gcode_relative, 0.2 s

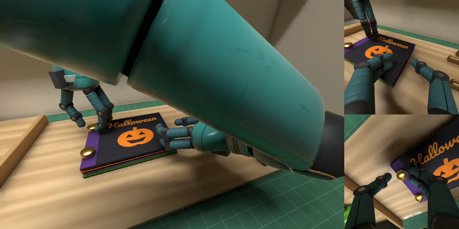R 529 67 56, -1 0 -100, -49 -87 1, 38, tips 0 -31 146, 12 24 147, -12 24 147. L 450 -114 55, 83 43 -36, 45 -89 -1, 38, tips 0 28 146, 12 -27 147, -12 -27 146. Base. Head -19 30. Camera 193 -28 246, 82 -28 -50, -32 -95 0

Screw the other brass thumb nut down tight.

T1 G91 G1 X-0.1 Y0.1 Z2.4 A0.1 B0.2 C16.3 S32.2
T1 M100 (thumb) 0.0 5.7 -1.1
T2 G91 G1 X0.0 Y0.0 Z0.0 A0.0 B0.0 C0.0 S39.1
